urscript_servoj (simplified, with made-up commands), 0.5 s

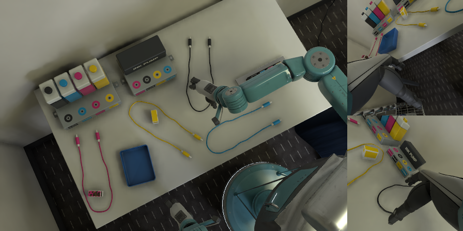R joints 94 21 -94 93 -132 75 -100, 585 -51 77, 0 0 -100, 100 0 0, 96, tips 15 -12 123, 21 106 124, 4 106 125. L joints -10 42 10 144 34 -90 28, 339 315 11, -15 0 -99, -99 0 15, 96, tips 15 12 123, 21 -106 124, 4 -106 125. Torso joints 258. Base. Camera 436 258 1407, 13 -13 -98, -72 -70 0
right: servoj([1.6396, 0.3651, -1.6487, 1.6225, -2.3076, 1.3003, -1.7518])
right: rq_move(0)
right: set_thumb([0.015, -0.012, 0.123])
right: set_index([0.021, 0.106, 0.124])
right: set_middle([0.004, 0.106, 0.125])
left: servoj([-0.1818, 0.7294, 0.1708, 2.5085, 0.5989, -1.5770, 0.4832])
left: rq_move(0)
left: set_thumb([0.015, 0.012, 0.123])
left: set_index([0.021, -0.106, 0.124])
left: set_middle([0.004, -0.106, 0.125])
set_torso([0.258])
set_base([0.000, 0.000, 0.0000])

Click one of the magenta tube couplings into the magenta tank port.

right: servoj([1.6394, 0.3631, -1.6490, 1.6203, -2.3076, 1.3003, -1.7520])
left: servoj([-0.1829, 0.7295, 0.1724, 2.5063, 0.6004, -1.5748, 0.4815])
set_base([0.021, -0.005, 0.0248])
